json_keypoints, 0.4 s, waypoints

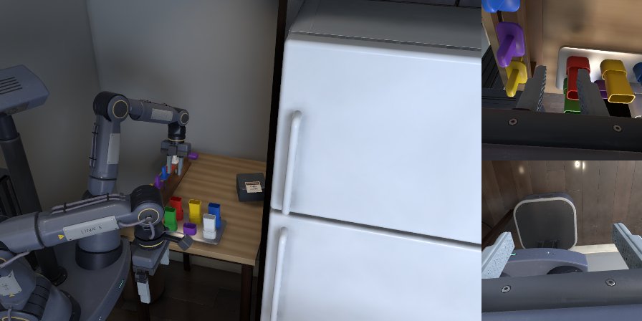R 417 -155 332, 0 0 -100, 0 -100 0, 110. L 210 516 164, -1 -30 -95, 100 -1 0, 34. Base. Camera 743 -785 1114, -17 82 -54, 98 22 3
{"right": {"points": [417.6, -155.1, 451.6, 417.3, -90.3, 331.5, 417.4, -220.3, 331.7]}, "left": {"points": [211.0, 552.0, 278.9, 236.9, 516.1, 164.2, 183.3, 516.6, 164.5]}, "base": [0.0, 0.0, 0.000]}

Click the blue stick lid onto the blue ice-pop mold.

{"right": {"points": [417.7, -155.0, 451.5, 417.5, -90.1, 331.5, 417.6, -220.1, 331.6]}, "left": {"points": [138.3, 576.9, 270.2, 165.6, 576.6, 150.3, 112.0, 577.4, 150.0]}}
